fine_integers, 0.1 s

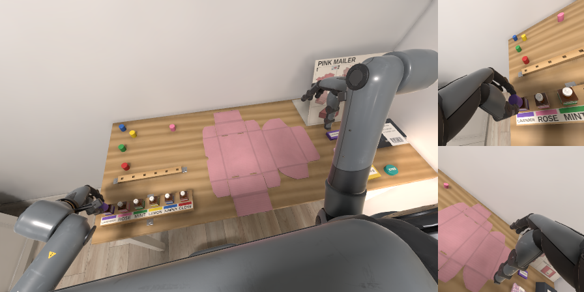R 435 -382 321, 0 0 -100, 100 0 0, 96, tips 17 -13 122, 29 106 123, 6 107 125, -18 107 121. L 372 339 95, -7 -7 -100, -94 -33 9, 9, tips 17 -28 123, 25 -64 125, 6 -45 64, -14 -43 56. Base. Camera 118 -15 712, 54 -12 -83, -21 -98 0
43502,-38163,32135,22212,22214,14,9600,1686,-1269,12194,2906,10595,12350,560,10699,12461,-1797,10678,12108,37212,33914,9516,24832,-17648,-300,935,1654,-2831,12324,2502,-6368,12481,560,-4465,6355,-1357,-4293,5608,0,0,0

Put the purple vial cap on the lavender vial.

43590,-38177,32072,22215,22215,-3,9600,1682,-1267,12195,2905,10593,12350,560,10697,12462,-1797,10676,12109,37365,33819,9406,20035,-22981,-458,0,2078,-4584,11794,2304,-4497,11788,560,-4415,6420,-1347,-4297,5600,4,2,0
